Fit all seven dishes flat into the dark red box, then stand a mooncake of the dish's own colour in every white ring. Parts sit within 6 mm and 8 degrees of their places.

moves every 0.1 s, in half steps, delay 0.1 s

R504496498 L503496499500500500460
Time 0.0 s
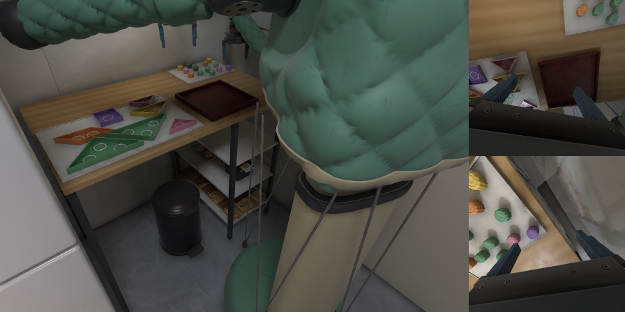C538 R507623614500600500595500531110e571612513 L449585531500600500595500532110e377544429

R500492496503500502500 L504496498500500500460
R497486489509502505500 L504496498500500500460
R494478478514502508500 L504498498500500500460
R495470469516502512500 L504498498500500500460
R496464463521504515500 L503496499500500500467
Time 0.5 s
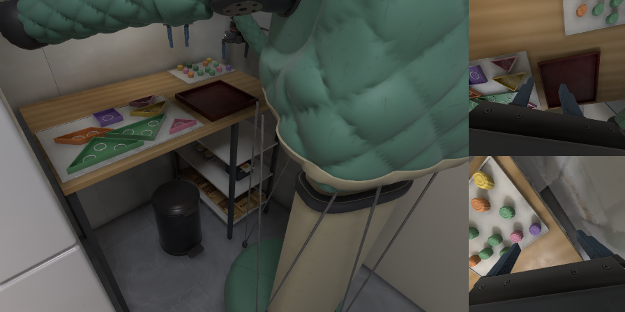C538 R506620611496600507595502530110e571614510 L449585531500600500595500532039e377544429

R501460456527504516500 L503496499
R508460444531504518500
R517460433534504520500
R528462426538506523500
R538466420540506524500
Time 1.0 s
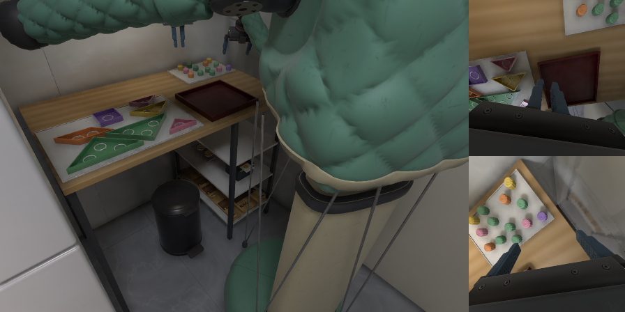C538 R507610597480592534595510528110e577627493 L449585531501600500595500532016e377544430

R550476416538504523500
R565486411538502523500
R574496407538502523500
R579504410535502519500
R585514413532502517500
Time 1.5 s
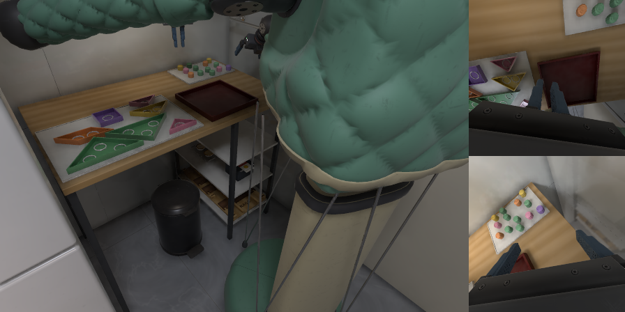C538 R522606574465570563593520530110e597642461 L449585531501600500595500532016e377544430

R588524415530500516500
R589534418529500515500
R588540422526500511500
R589548425523500509500
R588554427520500510500
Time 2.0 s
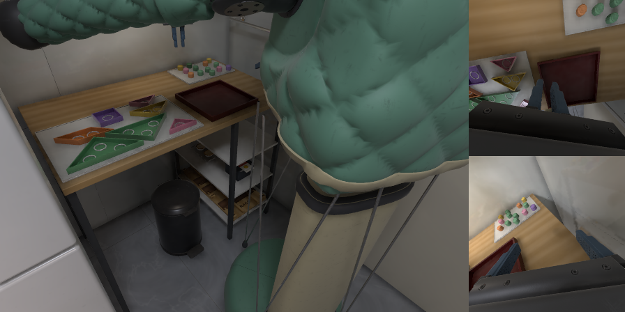C538 R545613553458547578591522536110e630645422 L449585531501600500595500532016e377544430

R587560428518500509500
R587564433518500506500
R584570434514500504500
R583576435511500504500
R579580438510500503500
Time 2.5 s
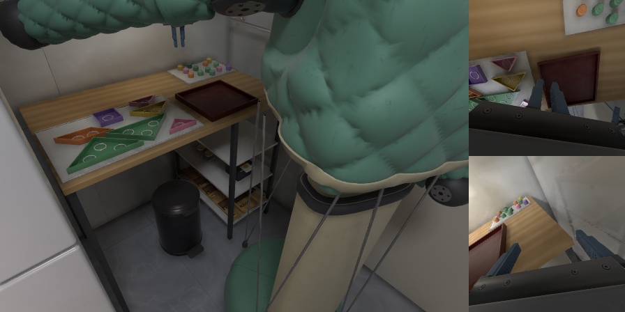C538 R567630535455533583589522539110e659631388 L449585531501600500595500532016e377544430

R575584440509500501500
R573586441
R570588442503500499500
R567594442501500498500
R563596445500500496500
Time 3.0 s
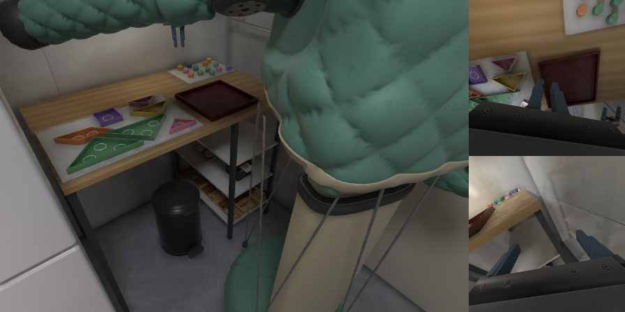C538 R586653519455528585589521541110e672614367 L449585531501600500595500532016e377544430

R560600443497500493500
R558602442494500494500
R554604441492500493500
R550606439491500492500
R548608435487502490500
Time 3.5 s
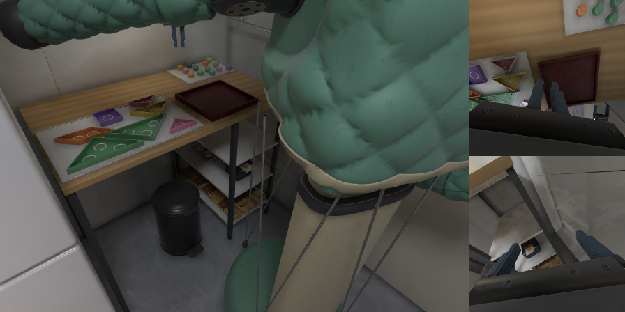C538 R600680505456534583590517540110e675606359 L449585531501600500595500532016e377544430

R546606434486502489500
R542606434483500490500
R541606431481500489500
R539604428479502488500
R537604422478502487500
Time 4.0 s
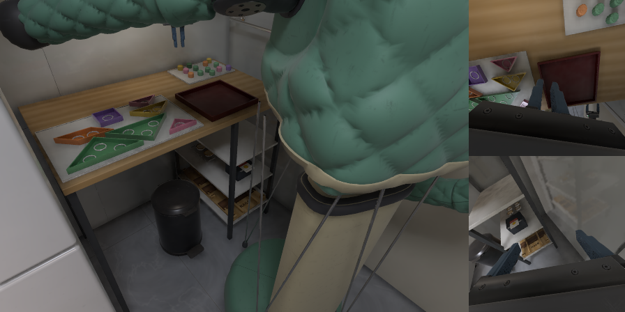C538 R612708487461549578592514538110e675603355 L449585531501600500595500532016e377544430

R534600420478502487500
R533602413474502485500
R532600407473502484500
R533594406473502484500
R532592400471504483500
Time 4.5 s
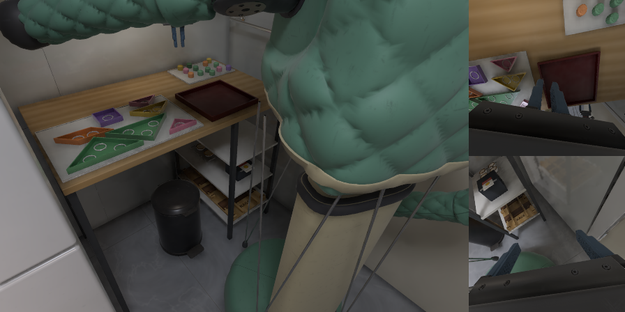C538 R620735465470569566594509533110e672603353 L449585531501600500595500532016e377544430

R528586398470504484500
R526578401470504484500
R527566409474502485500e489502496
R520550423478502487500e490502497
R518542431480502490500e490502497
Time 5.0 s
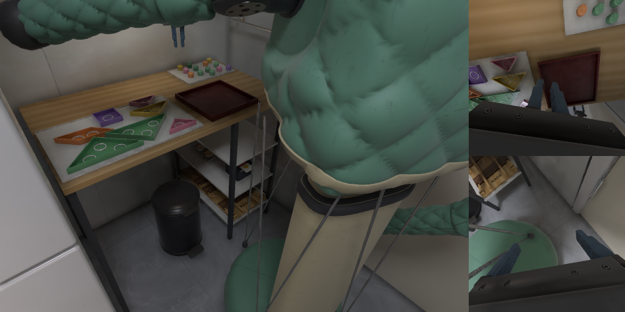C538 R627754443481585549596504529110e666604351 L449585531501600500595500532016e377544430

R513532447484502492500e489502498
R510524460488502493500e492502498
R504512477e494502499
Re498500499
hold
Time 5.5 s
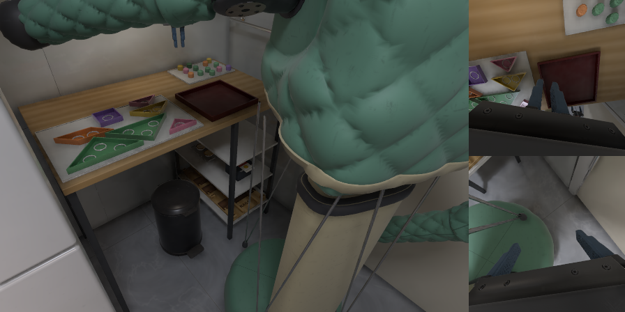C538 R630762430488592538596501528110e664604350 L449585531501600500595500532016e377544430

R503500499
hold
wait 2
L505494496
R502498501
L504494498
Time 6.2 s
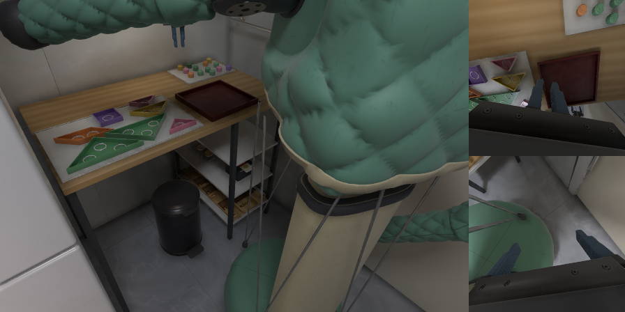C538 R630762430488592538596501528110e664604350 L449585531501600500595500532016e377544430

hold
hold
hold
B499494495
B496482486
R504500498499500502500 B493468476
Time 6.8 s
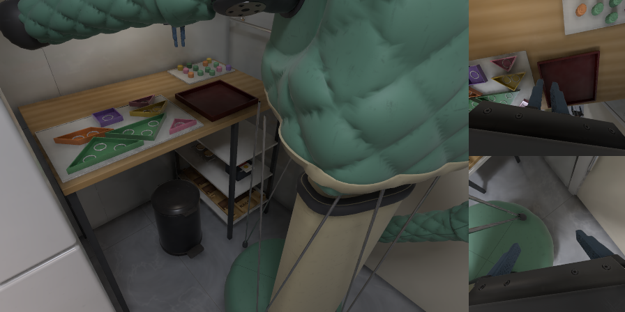C538 R631761430489592538596500527110e665604350 L450585532501600500595499531016e378544431

B490457468
B488447460
B486441454
B485437451
B485438452
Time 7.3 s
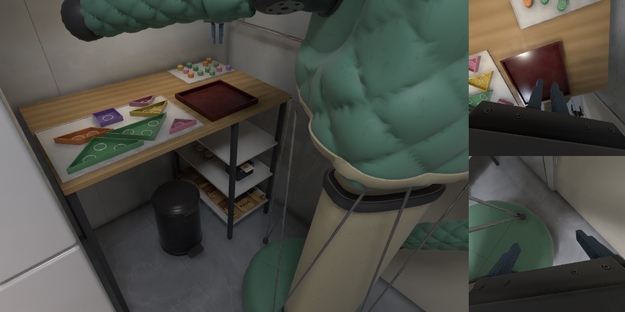C538 R658762423493592539599501515110e683604340 L492585547500600500598500519016e407544457

B486443456
B488450461
B491462471
B494473479
B498488490
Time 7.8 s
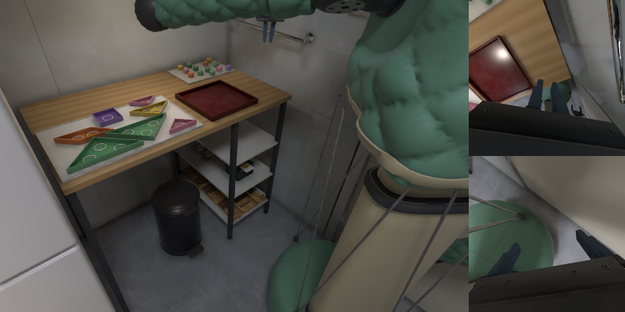C538 R688762411498592540600502500110e700604325 L543584557500600500600500505016e444544480

hold
hold
hold
R503500499
hold
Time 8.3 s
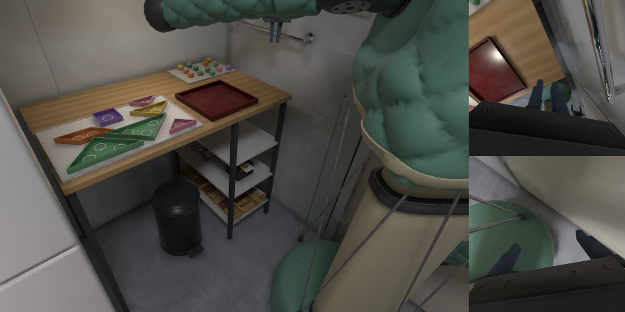C538 R691761409500592540600501498110e702604323 L547585559501600500600499503016e449544483

hold
hold
hold
L501496498
R501490498e500492500 L504488498e502492501
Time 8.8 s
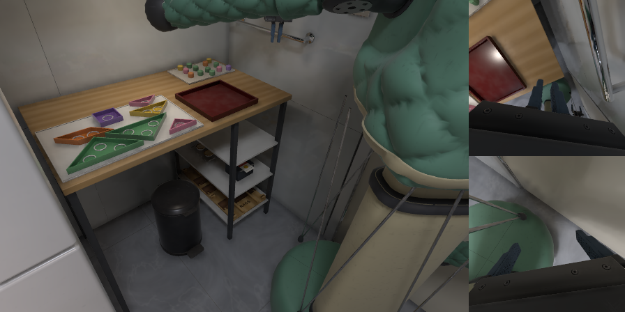C538 R691762409500592540600501499110e702604323 L548585559500600500600500503016e449544483

R503476499e500478500 L504474498e500478500
R503460499e501462498 L504456498e500462500
R500448500e502452497 L504444498e500456500
R500446500e502450497 L501444498e500454500
R500450500e499452497 L501448498e498454499
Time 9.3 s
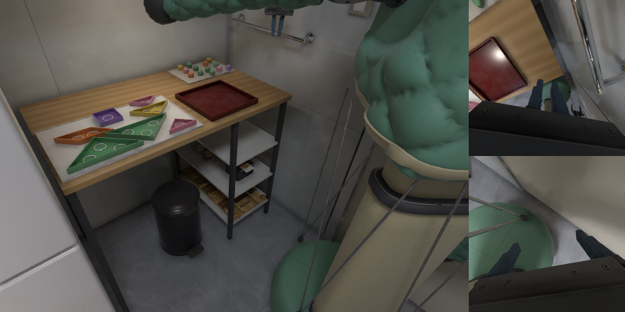C538 R691756409500592540600501499110e703597322 L548579559500600500600500503016e449538483

R500456500e497458501 L501454498e498456499
R501460498e499460502 L501458498e500458500
R503466499e497464505 L501464498e499462497
R502482501e496478507 L504478498e499474497
R500494500
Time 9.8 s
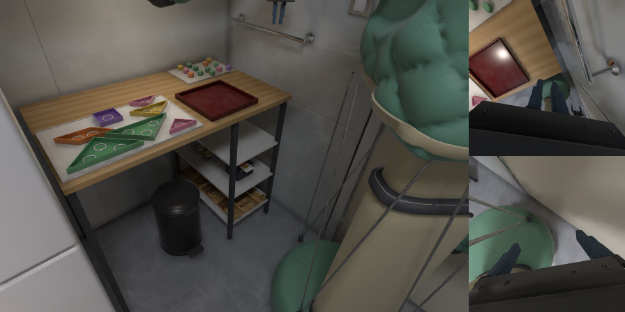C538 R691743409500592540600501499110e703586322 L548566559500600500600500503016e449526483

hold
hold
hold
L478504478
L452516455
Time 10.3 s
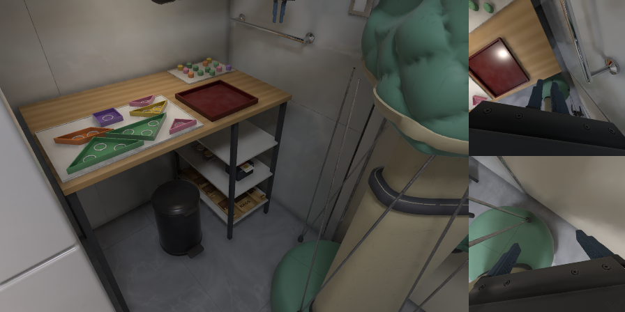C538 R691742409500592540600501499110e702585323 L548565559500600500600500503016e449525483

L421526430500502500500
L401532413
L388538403500502500500
L391538405500502500500
L390540407
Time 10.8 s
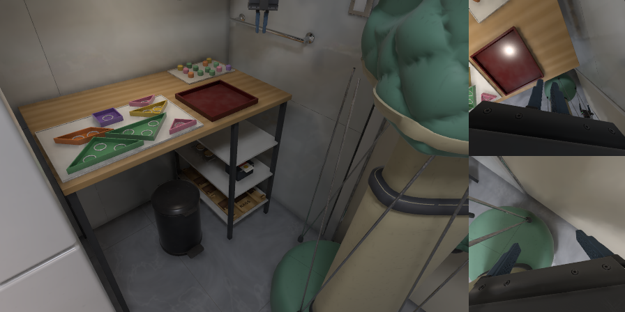C538 R691742409500592540600501499110e702585323 L527573541501600500600499502016e435516456

L390540407500502500500
L390540404
L391536405500502500500
L389538406
L389538406499502502500e505402391
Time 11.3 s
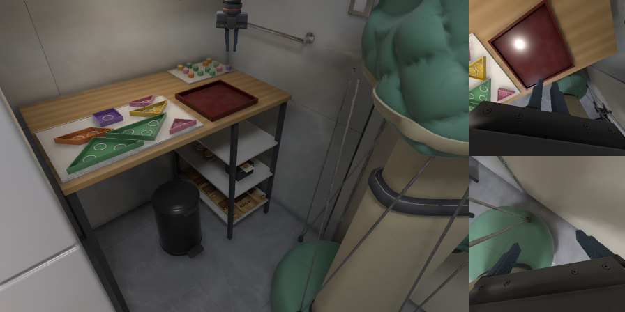C538 R691742409500592540600501499110e703585323 L500583519501600500600499500016e427493420

L390538407
L390538407500502500500
L389540406500502500500
L390538407
L391538409500502500500e521444445
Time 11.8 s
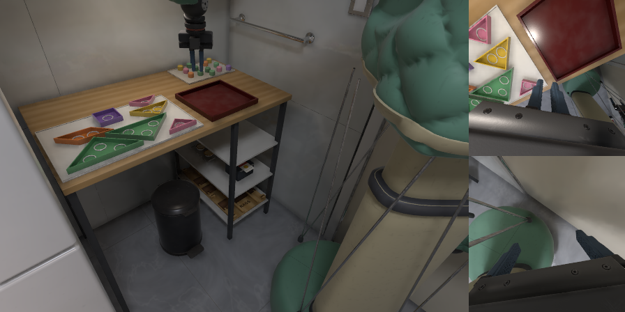C538 R691742409500592540600501499110e703585323 L468596491501600500600499498016e430469395

L389538408
L391540409499502502500
L389540406499502502500
L391540409e511480478
L391538409499502502500e507490481
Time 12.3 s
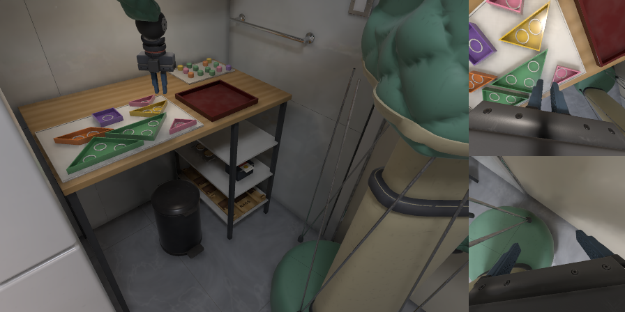C538 R691742409500592540600501499110e703585323 L438607466501600500600499496016e435456385

L388540407499502502500e504500481
L388538407
L389540408500502500500
L391538409
L402534418501502503500
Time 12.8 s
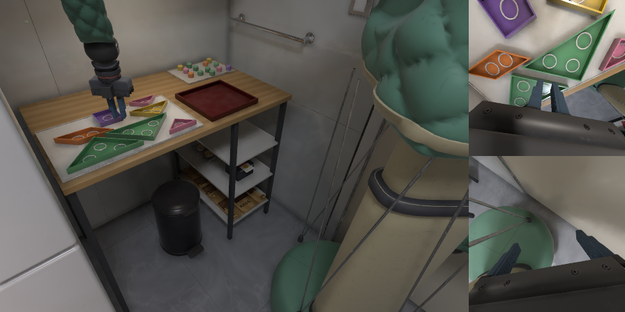C538 R691742409500592540600501499110e703585323 L409618442501600500600499495016e437456380

L414528430501502503500
L439520450
L461512468
L483504485
hold
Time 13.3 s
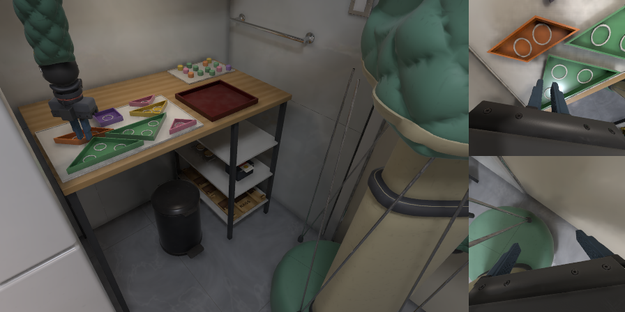C538 R691742409500592540600501499110e703585323 L389625425500600501600500494016e436462377

hold
hold
hold
hold
L502498504
L502498508
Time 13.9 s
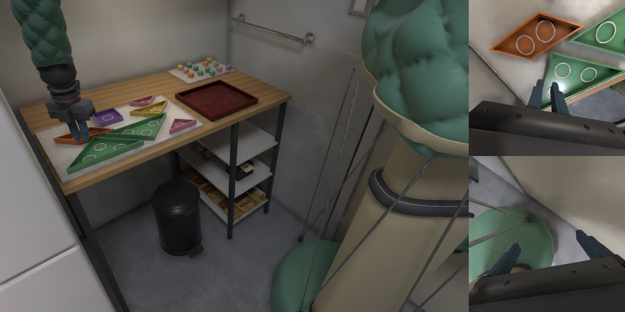C538 R691742409500592540600501499110e703585323 L388625424500600501600500494016e436463377

hold
hold
hold
L502514501
L499530502498502499500
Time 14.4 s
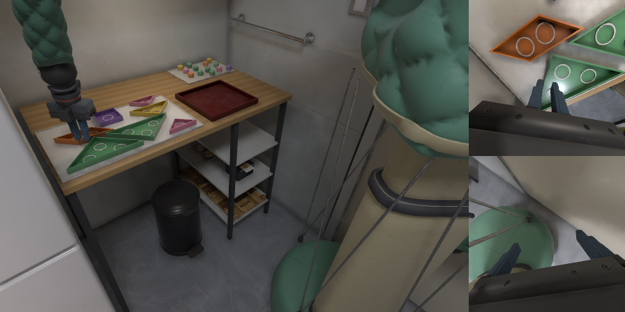C538 R691742409500592540600501499110e703585323 L388625425500600501600500494016e436463378

L499536502
L501534503
L502524504
L503516502
hold
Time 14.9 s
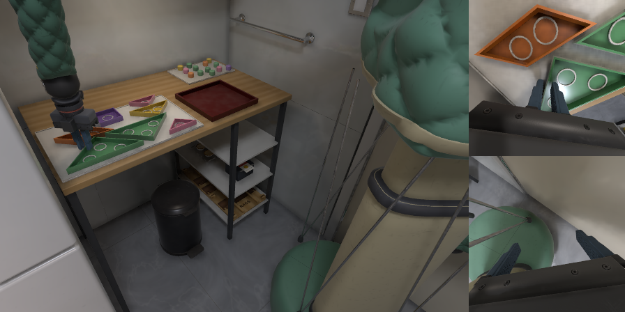C538 R691742409500592540600501499110e703585323 L388634425501600500600499493016e433469382

hold
hold
hold
L502498501499500502484
hold
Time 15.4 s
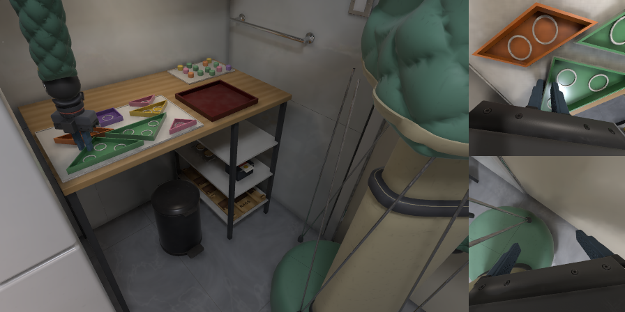C538 R691742409500592540600501499110e703585323 L388635425500600500600500493016e433470383

hold
L502496504
L502492504
L503472502
L505452503
L520440514
